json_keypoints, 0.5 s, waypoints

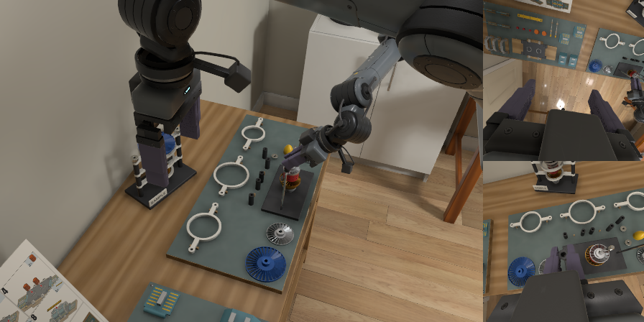R 457 -95 229, 66 -1 -75, -1 -100 0, 15. L 541 374 625, 0 0 -100, 0 -100 0, 94. Base. Camera 311 790 1042, 22 -70 -68, -95 -33 3
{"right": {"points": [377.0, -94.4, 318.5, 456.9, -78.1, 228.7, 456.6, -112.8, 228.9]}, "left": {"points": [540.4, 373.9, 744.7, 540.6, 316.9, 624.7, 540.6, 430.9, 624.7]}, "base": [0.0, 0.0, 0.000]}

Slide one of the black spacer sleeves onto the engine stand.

{"right": {"points": [377.4, -95.2, 307.9, 457.3, -84.9, 218.3, 457.2, -105.3, 218.2]}, "left": {"points": [540.4, 374.0, 744.8, 540.6, 316.9, 624.8, 540.6, 430.9, 624.8]}, "base": [0.0, 0.2, 0.000]}
